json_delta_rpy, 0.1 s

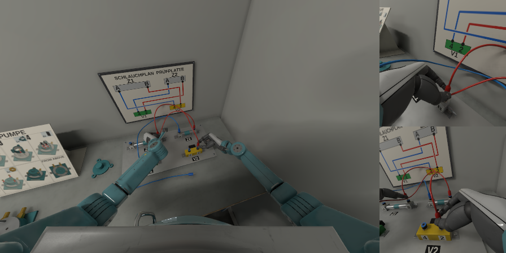R 492 -55 86, -2 81 -59, 100 7 5, 2, tips 15 35 124, 16 59 126, 6 45 62. L 564 194 88, 73 -22 -64, -26 -97 3, 1, tips 15 -35 124, 16 -57 126, 7 -45 62. Base. Head 0 49. Camera 100 0 689, 66 0 -75, 0 -100 0

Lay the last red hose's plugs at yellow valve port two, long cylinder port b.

{"right": {"position": {"x": 0.1, "y": -0.1, "z": -1.9}, "grip": 0.00}, "left": {"position": {"x": -0.2, "y": 0.3, "z": -1.3}, "grip": 0.00}}
